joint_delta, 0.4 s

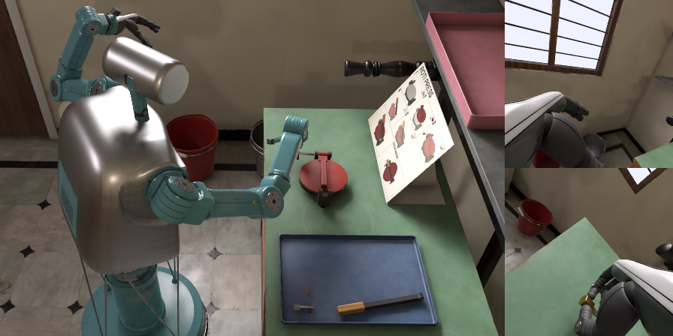R joints 69 2 -45 68 -141 73 165, 640 8 792, 8 -13 -99, 58 81 -6, 5, tips 18 33 106, 18 60 108, 6 45 63. L joints -21 55 105 141 93 -97 89, 319 444 1113, 67 -45 -59, -54 -84 3, 96, tips 15 12 123, 21 -106 124, 4 -106 125. Torso joints 189. Base. Camera -178 -1131 2115, 35 62 -71, 88 -48 1

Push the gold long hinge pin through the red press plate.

R506500504482506493487495t500502498i500496497m500499500
